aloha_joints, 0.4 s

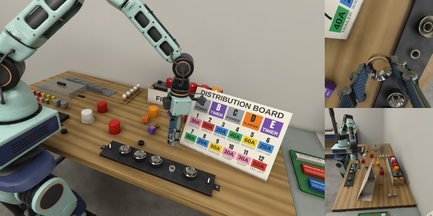R joints 46 42 -22 95 20 47 -20, 279 -463 99, -1 1 -100, -83 -56 0, 45. Torso joints 435. Base. Camera -302 -611 558, 82 29 -49, 37 -93 8
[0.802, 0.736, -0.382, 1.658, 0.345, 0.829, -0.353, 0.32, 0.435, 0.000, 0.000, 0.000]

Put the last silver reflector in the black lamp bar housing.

[0.953, 0.825, -0.366, 1.571, 0.359, 0.821, -0.479, 0.30, 0.435, 0.000, 0.000, 0.000]
